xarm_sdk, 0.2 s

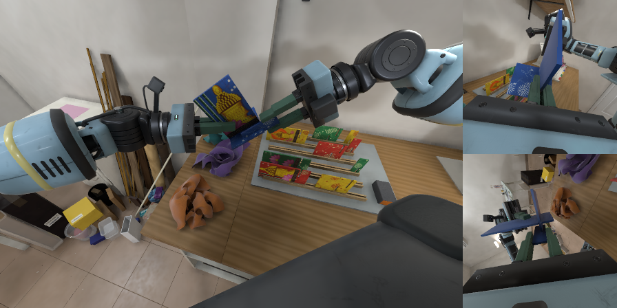R 437 -202 292, 22 81 -55, -12 -54 -84, 25. L 474 -126 278, -21 -98 -4, -98 21 0, 3. Base. Camera 190 -27 508, 64 -23 -73, -34 -94 0
right.set_servo_cartesian([437.4, -202.1, 291.8, -123.2, -1.5, -14.5])
right.set_gripper_position(195)
left.set_servo_cartesian([474.1, -126.5, 278.4, 175.7, -87.4, -97.8])
left.set_gripper_position(25)
base.move(0.0, 0.0, 0.0)

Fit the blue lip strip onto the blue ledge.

right.set_servo_cartesian([437.3, -202.4, 291.4, -123.1, -1.5, -15.0])
right.set_gripper_position(0)
left.set_servo_cartesian([473.9, -126.6, 278.8, 175.3, -87.5, -97.4])
left.set_gripper_position(2)
base.move(-0.2, -0.1, 0.0)
